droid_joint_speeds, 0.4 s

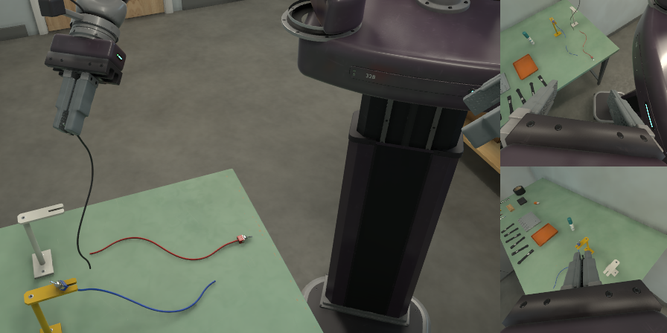R joints 69 24 27 112 -83 -49 -156, 356 -493 1195, 80 0 -60, -1 -100 -1, 7. L joints 1 -7 26 140 74 45 13, 273 41 1248, 9 -68 -73, -97 10 -21, 94. Torso joints 931. Camera 864 -91 1638, -72 -20 -66, -26 97 0

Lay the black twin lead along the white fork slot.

[-0.10, 0.59, 0.10, -0.63, 0.39, -0.65, -0.23, 1.00, 0.01, 0.00, 0.00, 0.00, 0.00, 0.00, 0.00, 0.00, 0.000]
